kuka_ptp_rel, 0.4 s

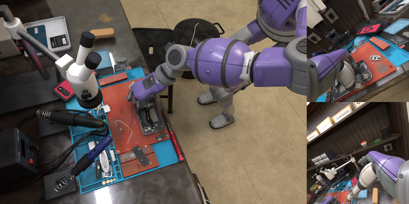R joints 83 52 -10 120 -105 68 -106, 547 -156 328, 21 85 -47, 98 -17 13, 96, tips 15 -12 123, 21 106 124, 4 106 125, -13 107 122. L joints -38 129 53 109 50 -48 78, 587 215 14, 2 0 -100, -100 0 -2, 12, tips 17 -28 106, 17 -66 107, 6 -44 74, -10 -41 66. Torso joints 280. Camera 692 598 676, -18 -48 -86, -95 32 1

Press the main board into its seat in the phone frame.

R: PTP_REL {A1 0.11, A2 -0.12, A3 -0.17, A4 -0.18, A5 -0.08, A6 0.00, A7 -0.08}
L: PTP_REL {A1 -1.61, A2 0.54, A3 -0.21, A4 -0.90, A5 -1.69, A6 0.85, A7 1.20}
L: GRIP(12.0)
